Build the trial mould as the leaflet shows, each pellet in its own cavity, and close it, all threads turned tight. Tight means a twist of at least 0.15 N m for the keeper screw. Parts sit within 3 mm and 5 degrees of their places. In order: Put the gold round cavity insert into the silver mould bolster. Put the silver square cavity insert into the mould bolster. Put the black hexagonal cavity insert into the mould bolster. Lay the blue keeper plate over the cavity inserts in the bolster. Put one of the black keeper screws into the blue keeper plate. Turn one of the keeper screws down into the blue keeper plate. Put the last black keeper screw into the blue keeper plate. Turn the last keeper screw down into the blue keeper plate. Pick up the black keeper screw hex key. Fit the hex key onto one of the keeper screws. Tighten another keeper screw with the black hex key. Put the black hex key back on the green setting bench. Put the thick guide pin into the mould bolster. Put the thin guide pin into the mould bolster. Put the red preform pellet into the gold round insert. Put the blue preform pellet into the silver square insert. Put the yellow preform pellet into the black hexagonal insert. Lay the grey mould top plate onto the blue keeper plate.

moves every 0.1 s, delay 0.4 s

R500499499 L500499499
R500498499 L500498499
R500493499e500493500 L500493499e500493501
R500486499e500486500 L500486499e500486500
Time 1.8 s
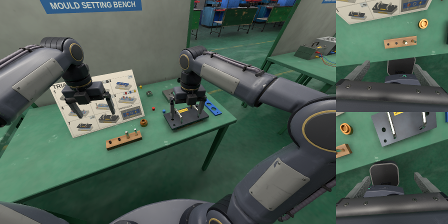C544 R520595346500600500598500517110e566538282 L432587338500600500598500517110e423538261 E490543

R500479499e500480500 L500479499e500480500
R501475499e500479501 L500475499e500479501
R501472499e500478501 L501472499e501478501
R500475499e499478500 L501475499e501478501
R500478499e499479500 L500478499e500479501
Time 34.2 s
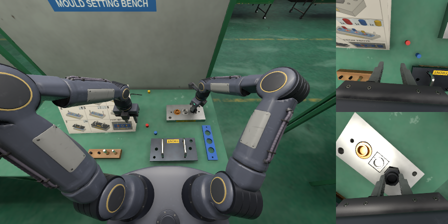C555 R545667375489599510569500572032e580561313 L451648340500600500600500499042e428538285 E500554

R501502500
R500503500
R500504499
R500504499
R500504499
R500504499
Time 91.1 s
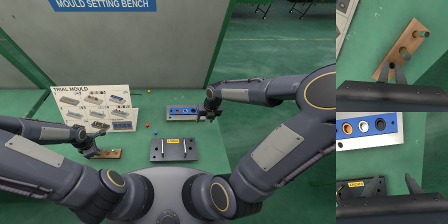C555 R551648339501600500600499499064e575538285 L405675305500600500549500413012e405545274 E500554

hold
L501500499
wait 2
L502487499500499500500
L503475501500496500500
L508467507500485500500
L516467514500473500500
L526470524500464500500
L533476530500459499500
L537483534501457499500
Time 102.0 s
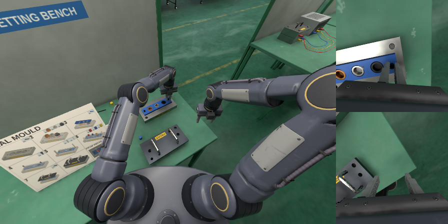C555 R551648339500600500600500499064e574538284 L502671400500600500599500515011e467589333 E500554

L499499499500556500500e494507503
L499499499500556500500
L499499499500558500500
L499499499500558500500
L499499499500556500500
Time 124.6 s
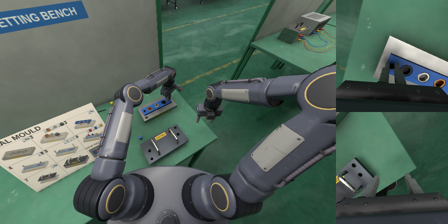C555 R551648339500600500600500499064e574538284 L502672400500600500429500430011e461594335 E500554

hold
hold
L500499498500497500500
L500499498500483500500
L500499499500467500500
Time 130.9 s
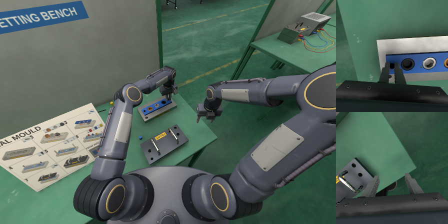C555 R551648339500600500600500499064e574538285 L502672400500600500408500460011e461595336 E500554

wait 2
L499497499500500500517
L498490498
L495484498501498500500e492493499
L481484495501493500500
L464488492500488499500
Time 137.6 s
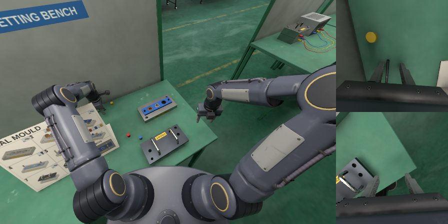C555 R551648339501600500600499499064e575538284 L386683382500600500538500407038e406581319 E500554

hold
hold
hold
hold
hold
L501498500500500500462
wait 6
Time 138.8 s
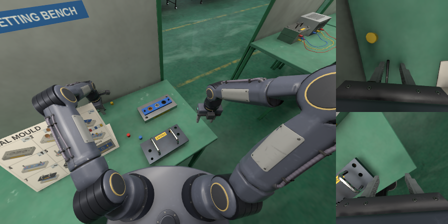C555 R551648339501600500600499499064e575538284 L386683382500600500538500407038e407581319 E500554

hold
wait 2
R491493508498501504460 L503491498500498500500
R479486517496503509500 L508483498499494499500
R468479527493505515500 L520479497497485495500
R461475534491506519500 L533481494495475492500
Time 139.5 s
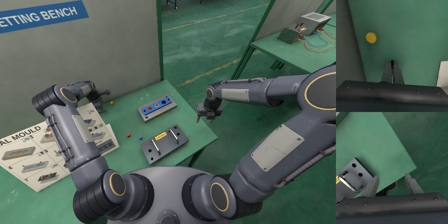C555 R551648339501600500600499499064e575538284 L386683382500600500538500407006e407581319 E500554

R456475538490506521500 L545480492493466490500
R454477538490506520500 L551479491490461489500
R452477539491505518500 L554479491488458489500
R451477539492505517500 L554480491485458489500
R451479537492504515500 L551482491483460490500
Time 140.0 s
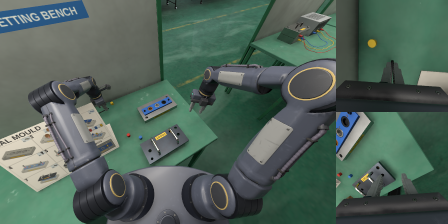C555 R537639352477597490597522491040e575542293 L397675380509600496561492421006e409576318 E500554

R452480536492504514500 L551482491481459490500
R458485529494503511500 L547483492479460492500
R468491520496503508500 L543485493478462492500
R476500509497502505500 L541486494476463493500
R484508501 L538488495473464494500
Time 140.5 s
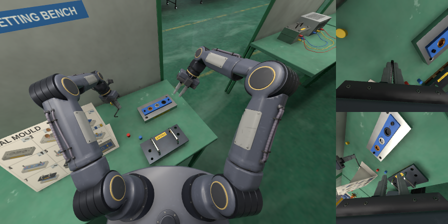C555 R511627373448583478585547477024e569556313 L424665376533594487593465488006e416569317 E500554

R487513496500500501500 L541488497471465494500
R489513494 L546487497470466495500
R494509495 L550485497468467496500
L552484497467469496500
R501500499 L550485498467472497500
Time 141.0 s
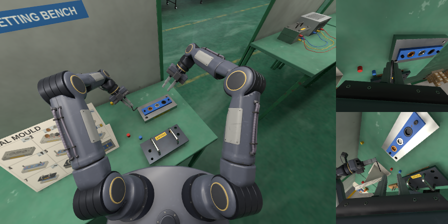C555 R497626380439575474579554471024e561567323 L445658373555580479571468563006e422568319 E500554

L546485498468476497500
L536488498474481498500
L525491498481487499500
L513495498490493499500
hold
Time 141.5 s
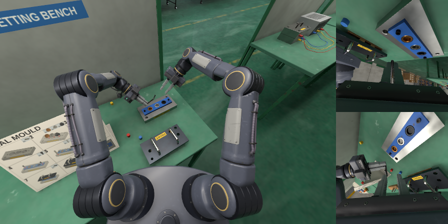C555 R495630379439575474579554471024e560567323 L471650372574562473523515596006e430569323 E500554

hold
L500499499500500500500
hold
hold
hold
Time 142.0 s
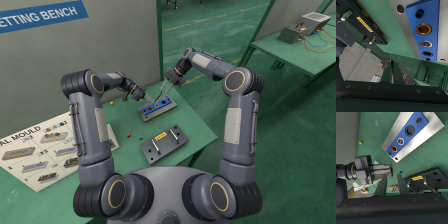C555 R495630379439575474579554472024e560567323 L480647372579554472508537593006e434569324 E500554

hold
hold
R501499498 L499500499
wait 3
R492509495
R483518492
R480522491500500499500
R482521491
R484520491
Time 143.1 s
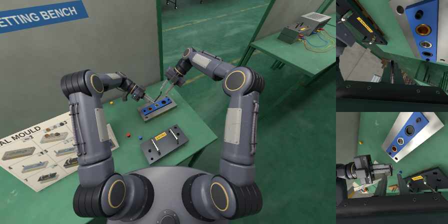C555 R495630379439575474579554472024e560567323 L480648372579554472508537592006e434570324 E500554

R486517492
R491510495
hold
hold
R501499499500500500476
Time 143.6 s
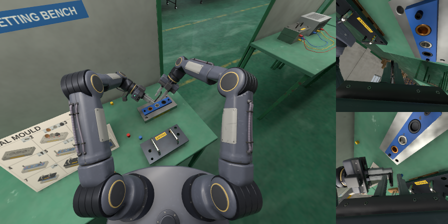C555 R486640375440576475579554471024e556569325 L480648372579554472508537592006e434570324 E500554

hold
hold
hold
hold
hold
hold
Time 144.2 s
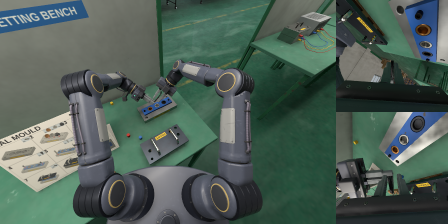C555 R483643374440576474579553471017e555570326 L480648372579554472508537592006e434570324 E500554

hold
L501499499500500500519
hold
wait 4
L495495500
L486489503
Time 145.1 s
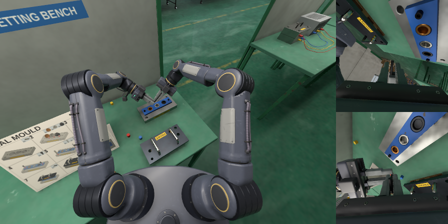C555 R483643374440576474579553471005e555570326 L480648372579554471508537592022e434570324 E500554

L478485505502501501500
L476485502506503502500
L474485492514508505500
L467484479523515509500
R501499498 L461482467528521512500
L457481460531526514500
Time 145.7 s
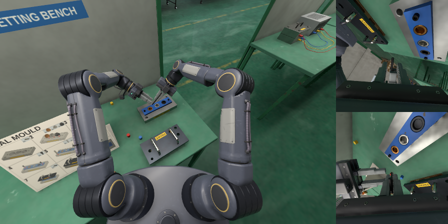C555 R483643374440576474579553471005e555570326 L475644373579555472508536593025e432569323 E500554

R496499499505497499500 L460483457529529516500
R488498500512490496500 L465485457527531517500
R479496499519481492500 L467487457525533518500
R472496499524472488500 L466490456522535519500
R469499499525467485500 L467492457518535520500
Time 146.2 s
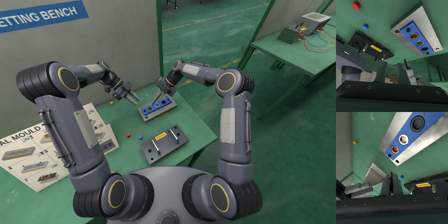C555 R483643374440576474580553471005e555570326 L457636362561576478533500594025e428551306 E500554

R466504499524464483500 L467492459515535520500
R470510499522463482500 L472493467511531518500
R476516499518463482500 L480495478507524515500
R486519500513468484500 L489498488504515510500
R494518500508477488500 L497499495
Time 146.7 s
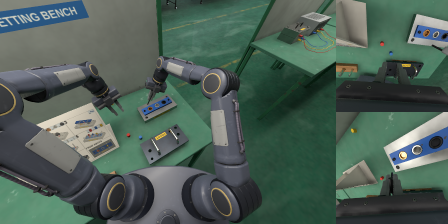C555 R472642375462591483589541521005e540568324 L438630340523597492583485554025e425536275 E500554

R499512500505487492500
R501505499
R502500499501499500500
R501499499 L501499499
hold
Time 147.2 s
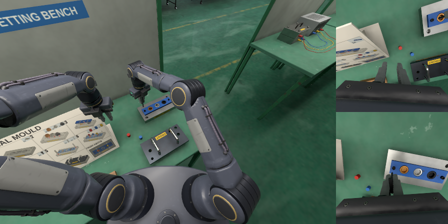C555 R462650375496600498565504576005e517576321 L429628330500600500598500519025e423534260 E500554

R501501498
R501503499
R501505499
R501505499
R502505499
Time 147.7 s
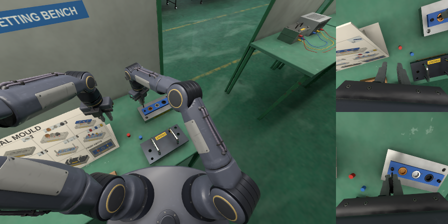C555 R461652375499600500562500579005e515576320 L429628330500600500598500519025e423534260 E500554

R502505500
R501505499500500499500
R501505499
R501505499
R501505499
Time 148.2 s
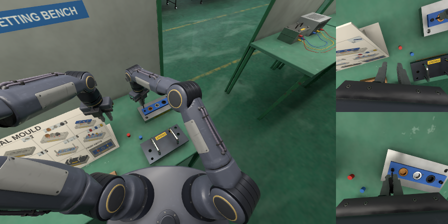C555 R461654375499600500562500579005e515577321 L429628330500600500598500519025e423534260 E500554

R501505499
R501505499
R502505499
R501503499
R501502499
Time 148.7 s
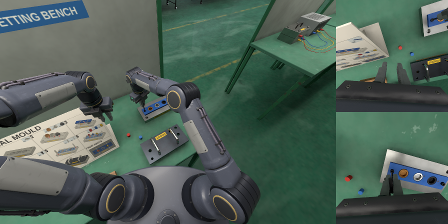C555 R461658375500600500562500579005e514579321 L429628330500600500598500519025e423534260 E500554

R501502499
R501502499
R501501499
R501499499
hold
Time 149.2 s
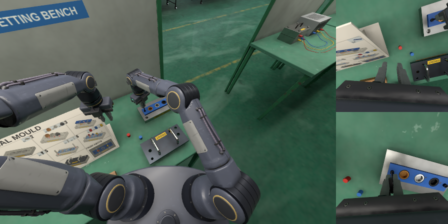C555 R461660375500600500562500579005e514580321 L429628330500600500598500519025e423534260 E500554

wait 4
R501500499
R500501500
hold
R500501499
R500501498
R501501498
hold
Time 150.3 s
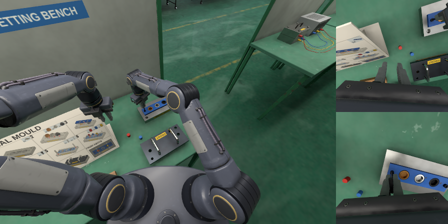C555 R461661376500600500562500579005e514580322 L429628330500600500598500519025e423534260 E500554

R502501498
R502501499
R502501500
R501501500
R501501500500501500500
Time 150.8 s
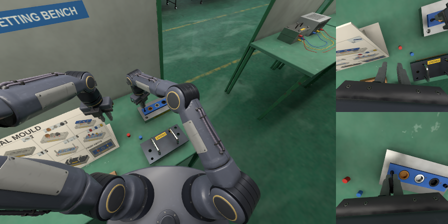C555 R461661376500600500562500579005e514580322 L429628330500600500598500519025e423534260 E500554

R501501500500505500500
R501501499500510500500
R501500499500512500500
R501499499501512500500
R501499499501512500500
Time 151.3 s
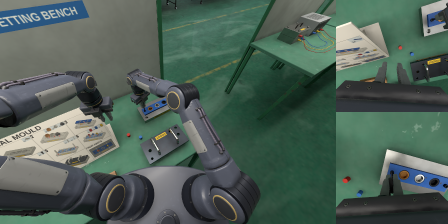C555 R461661376500600499562500578005e514580322 L429628330500600500598500519025e423534260 E500554

R501499499500512500500
R501499499500511501500
R501499499500511501500
R501500499500512500500
R501500499500513500500
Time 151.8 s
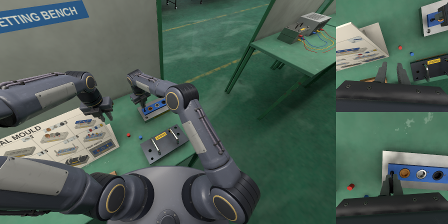C555 R462661376500600500577500564005e513580321 L429628330500600500598500519025e423534260 E500554

R501500499500512500500
R501500499500512501500
R501500499500512501500
R501500499500512500500
R501499499500498500500
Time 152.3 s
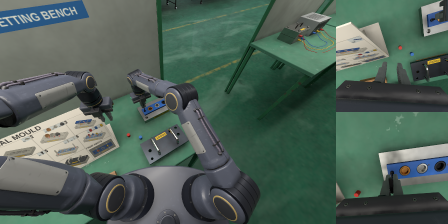C555 R462661376500600500589500546005e513580321 L429628330500600500598500519025e423534260 E500554

hold
hold
hold
hold
R501499499500504500500
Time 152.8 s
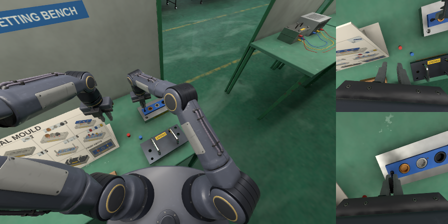C555 R462661376500600500594500534005e512580320 L429628330500600500598500519025e423534260 E500554

R501499499500507500500
R501499499500508500500
R501499499500507500500
R501499499500506501500
hold
